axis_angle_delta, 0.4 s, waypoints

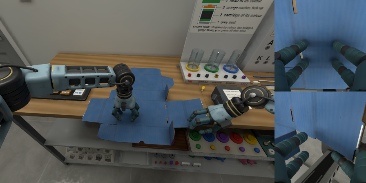R 436 -220 875, 0 58 -81, 0 -81 -58, 40, tips 19 -28 131, 19 29 131, -19 28 131, -19 -28 131. L 477 78 858, -4 0 -100, 0 -100 0, 40, tips 19 28 131, 19 -28 131, -19 -28 131, -19 28 131. Base. Camera 132 4 1351, 72 5 -70, 7 -100 0

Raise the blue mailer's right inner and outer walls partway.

right position: 0.0 6.8 8.0; rotation: -1.00 0.01 -0.01 8.6; gripper: 4.0; thumb: 0.0 0.0 0.0; index: 0.0 -0.1 0.1; middle: 0.0 0.0 0.0; ring: 0.0 -0.1 0.0
left position: 0.0 0.1 -0.6; rotation: 0.29 0.96 -0.04 0.7; gripper: 4.0; thumb: 0.0 0.2 0.1; index: 0.0 0.1 0.1; middle: 0.0 0.0 0.1; ring: 0.0 0.0 0.0
base: 0.0 0.0 0.0
